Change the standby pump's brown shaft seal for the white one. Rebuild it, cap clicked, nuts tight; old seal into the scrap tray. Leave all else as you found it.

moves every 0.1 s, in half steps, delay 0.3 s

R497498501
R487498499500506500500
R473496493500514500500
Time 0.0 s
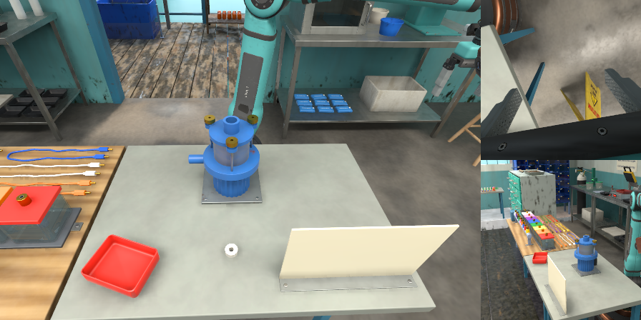C541 R647581413500600500600500504110

R445494486500530500500
R417492477500548500500
R387490469498564499500
R367490461498578499500
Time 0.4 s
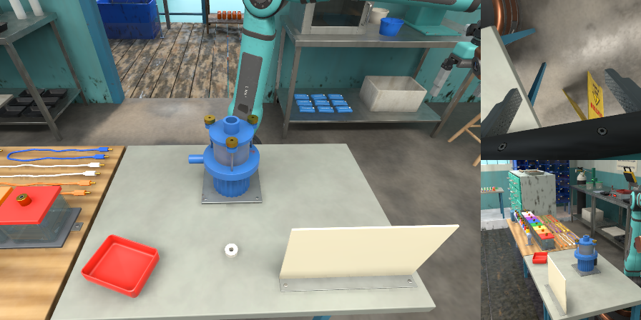C541 R645581413500600500600500500110

R353488457498584499500
R348490455500588500500
R346490454499590502500
R346490454499590502500
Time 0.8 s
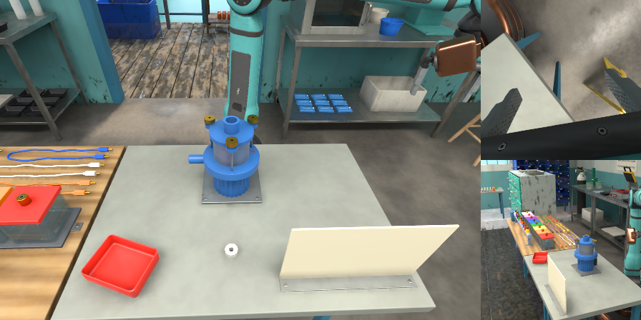C541 R631581408500600500596500472110

R344490453499590502500
R343488455499590502500
R343488455499590502500
R343490455499590502500
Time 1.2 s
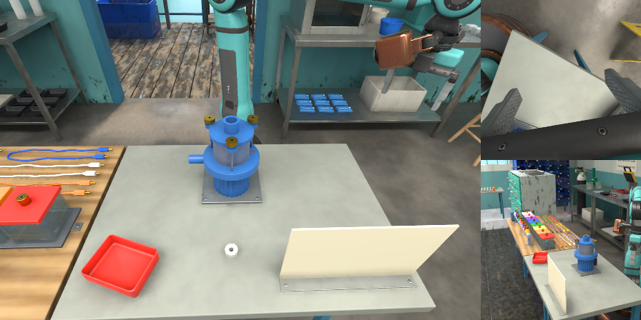C541 R604579400501600500567499426110

R344490453499590502500
R344490453501590503500
R344488453501590503500
R346490454499590502500
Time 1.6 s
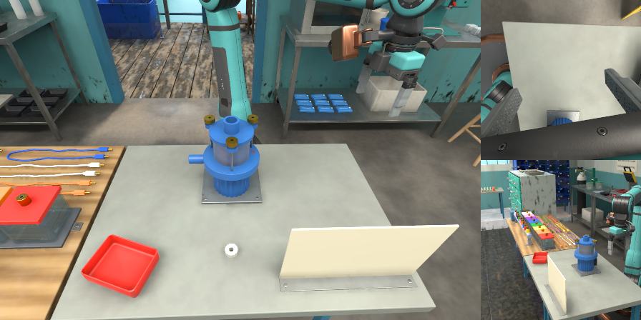C541 R580578392501600500524500403110

R346490454499590502500
R346490454499590502500
R344488453499590502500
R344490453499590502500
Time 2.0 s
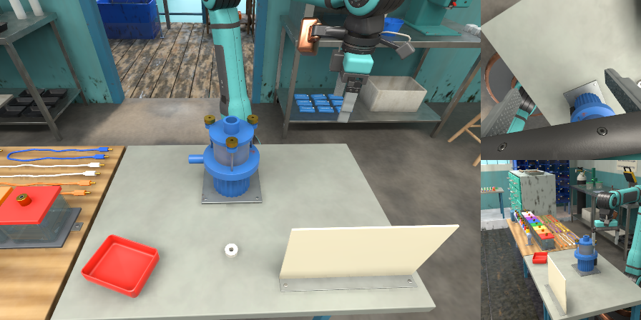C541 R556577385501600500475501403110

R344490453499590502500
R344490453501590503500
R351490456501586503500
R361490458500580504500
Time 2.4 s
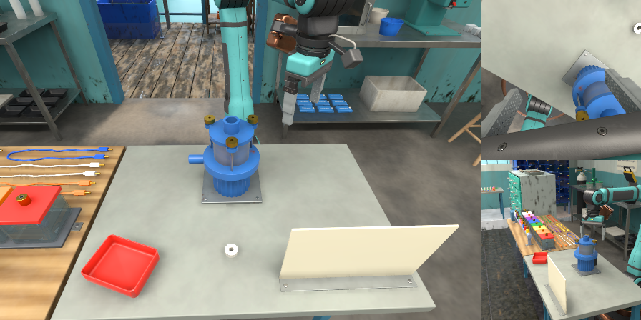C541 R532575377501600500432501427110

R386492466498566504500
R413494475498550504500
R444494484499532502500
R469496492
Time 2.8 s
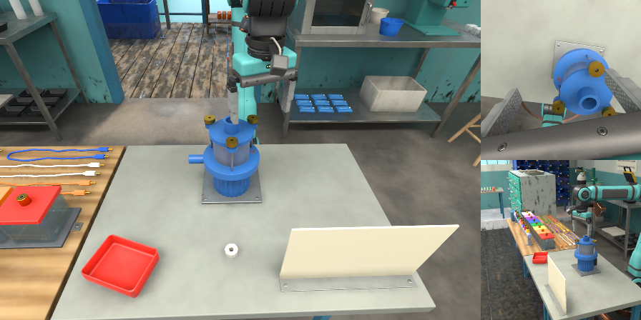C541 R509574370501600501406501465110

hold
hold
hold
hold
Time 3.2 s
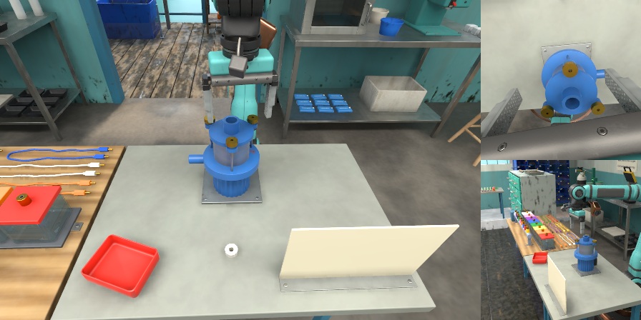C541 R500574368500600500402500482110

hold
hold
R501496503
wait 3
R498498504500502500460
R493500506500502500460
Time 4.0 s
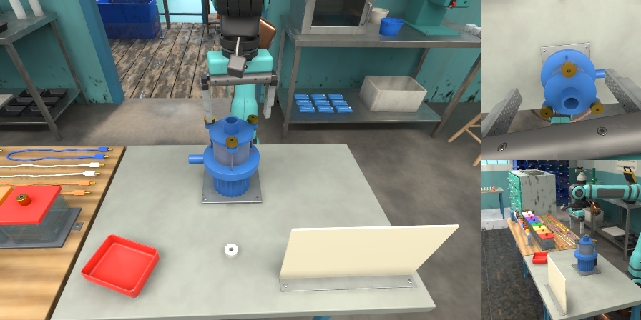C541 R500574368500600500402500482110

R488508508500502500460
R483534510500504500460
R480560511500504500471
R483580510500506500500
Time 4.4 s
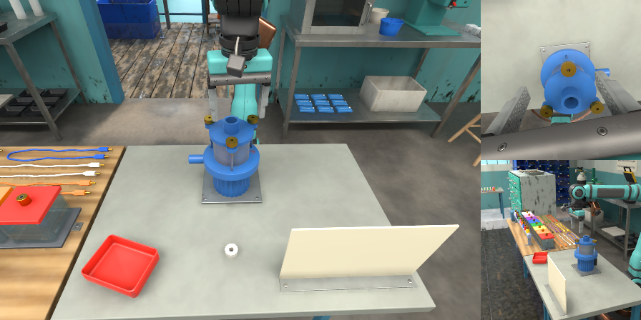C541 R499574368500600500401500483076

R488586508
R493574506
R497558503
R499534502
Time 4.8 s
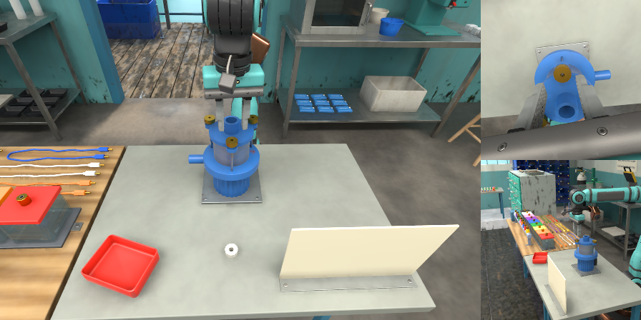C541 R497583369500600501401500485039

hold
hold
hold
hold
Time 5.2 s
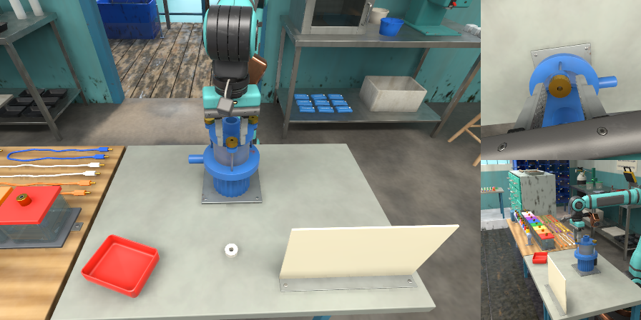C541 R496592369500600500401500486039

R499498502500502500476
hold
hold
hold
R499498502500474500500
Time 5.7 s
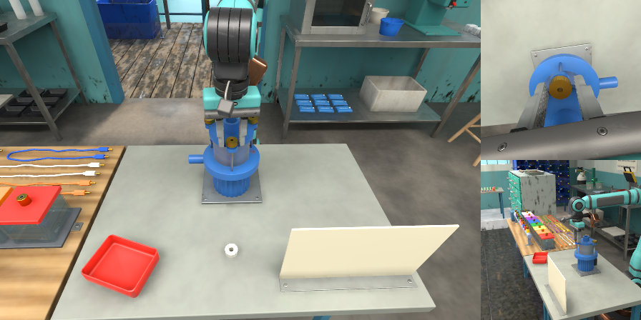C541 R496592369500600500401500486036

R499500502500430500500
R499500502498388499500
R499500502498362499500
R499500502498352499500
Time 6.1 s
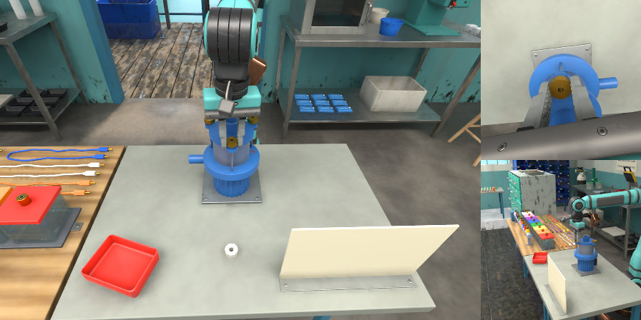C541 R496592369500600501402500481026

R499500502500350500500
R499500502500348500500
R501500503500348500500
R500500504500348500500
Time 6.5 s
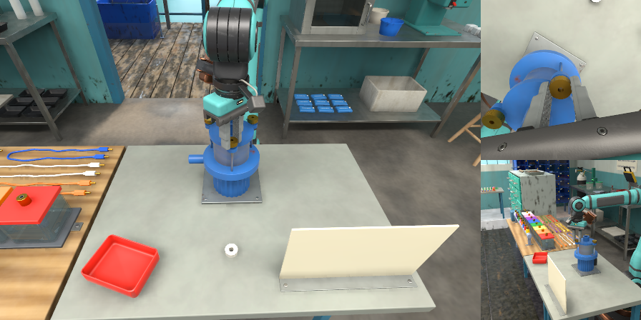C541 R496592369500600500439500421026

R500500504500348500500
R500500504500348500500
R500500504500348500500
R500500504500348500500
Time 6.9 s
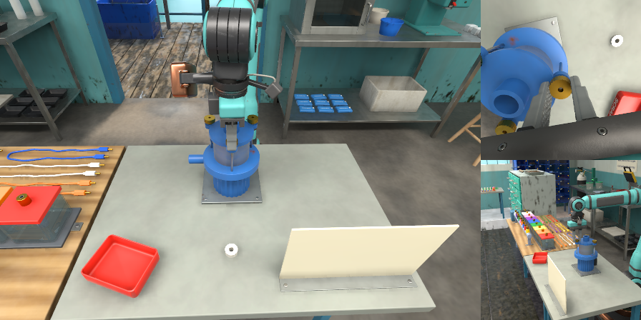C541 R496592369500600500517500402026

R500500506500348500500
R500500506500348500500
R500500506500348500500
R500500506500348500500
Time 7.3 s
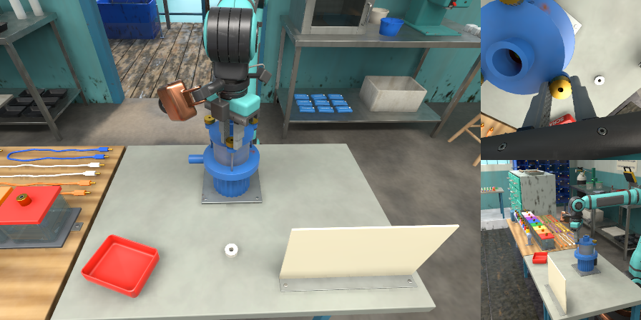C541 R496592369500600500584500446026

R500500506500348500500
R498500506500348500500
R498500506502348501500
R498500506502348501500
